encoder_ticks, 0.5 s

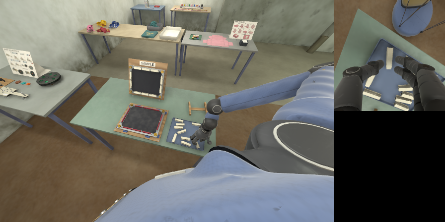R joints 69 76 -113 139 -59 -35 63, 334 -383 64, 1 3 -100, 17 99 3, 27, tips 0 -25 177, 15 24 178, -15 24 178. Torso joints 914. Base. Camera 123 -38 872, 56 -23 -80, -39 -92 0
2830,2918,762,3624,1373,1652,2760,27,0,-25,177,15,24,178,-15,24,178,914,0,0,2048

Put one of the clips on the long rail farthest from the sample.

2791,2897,756,3589,1423,1631,2725,27,0,-25,177,15,25,178,-15,24,178,914,0,0,2048
